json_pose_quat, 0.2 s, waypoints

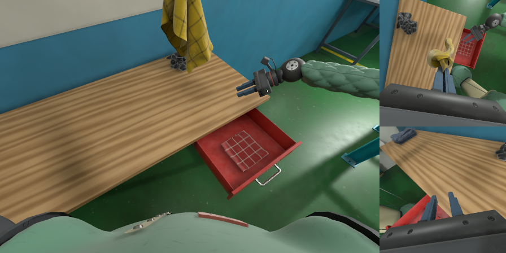R 679 -227 996, 7 82 -57, 100 -8 0, 28. L 710 45 1422, 15 -21 -97, -82 -58 0, 2. Base. Head 0 54. Camera 137 -4 1495, 57 0 -82, 0 -100 0
{"right": {"position": [0.679, -0.227, 0.996], "rotation": [0.314, -0.652, -0.600, -0.340], "gripper": 0.028}, "left": {"position": [0.710, 0.045, 1.422], "rotation": [0.060, 0.880, -0.456, 0.116], "gripper": 0.002}, "base": [0.000, 0.000, 0.000], "head": [-0.001, 0.949]}

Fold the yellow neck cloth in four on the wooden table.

{"left": {"gripper": 0.000}, "base": [0.000, 0.000, 0.118], "head": [-0.001, 0.946]}
